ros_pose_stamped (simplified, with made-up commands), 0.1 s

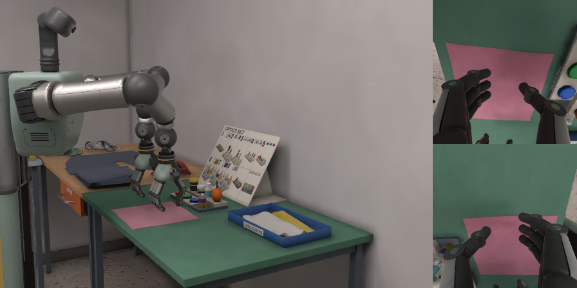R 460 -81 74, 3 2 -100, -89 -46 -4, 50, tips 0 -35 145, 23 33 146, 0 33 147, -23 33 146. L 375 95 74, 4 0 -100, 89 46 3, 50, tips 0 34 145, 23 -33 146, 0 -33 146, -23 -33 147. Base. Camera 546 -1745 566, 5 98 -17, 100 -5 0
right_pose: {position: {x: 0.4601, y: -0.0811, z: 0.0743}, orientation: {x: -0.854, y: 0.520, z: -0.010, w: 0.016}}
right_gripper: {position: 0.0496}
right_thumb: {thumb_x: 0.0000, thumb_y: -0.0346, thumb_z: 0.1450}
right_index: {index_x: 0.0230, index_y: 0.0326, index_z: 0.1463}
right_middle: {middle_x: 0.0000, middle_y: 0.0327, middle_z: 0.1466}
right_ring: {ring_x: -0.0230, ring_y: 0.0330, ring_z: 0.1465}
left_pose: {position: {x: 0.3753, y: 0.0953, z: 0.0738}, orientation: {x: 0.520, y: 0.854, z: 0.008, w: 0.016}}
left_gripper: {position: 0.0497}
left_thumb: {thumb_x: 0.0000, thumb_y: 0.0345, thumb_z: 0.1448}
left_index: {index_x: 0.0230, index_y: -0.0331, index_z: 0.1464}
left_middle: {middle_x: 0.0000, middle_y: -0.0329, middle_z: 0.1465}
left_ring: {ring_x: -0.0230, ring_y: -0.0328, ring_z: 0.1468}
base: {forward: 0.0000, left: 0.0000, turn_left: 0.000}

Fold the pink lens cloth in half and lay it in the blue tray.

right_pose: {position: {x: 0.4489, y: -0.0699, z: 0.0583}, orientation: {x: -0.854, y: 0.520, z: -0.004, w: 0.007}}
right_gripper: {position: 0.0494}
right_thumb: {thumb_x: 0.0000, thumb_y: -0.0353, thumb_z: 0.1452}
right_ring: {ring_x: -0.0230, ring_y: 0.0331, ring_z: 0.1464}
left_pose: {position: {x: 0.3655, y: 0.1064, z: 0.0572}, orientation: {x: 0.520, y: 0.854, z: 0.004, w: 0.008}}
left_gripper: {position: 0.0502}
left_thumb: {thumb_x: 0.0000, thumb_y: 0.0349, thumb_z: 0.1449}
left_index: {index_x: 0.0230, index_y: -0.0336, index_z: 0.1464}
left_middle: {middle_x: 0.0000, middle_y: -0.0334, middle_z: 0.1465}
left_ring: {ring_x: -0.0230, ring_y: -0.0331, ring_z: 0.1468}
base: {forward: 0.0001, left: -0.0001, turn_left: 0.000}
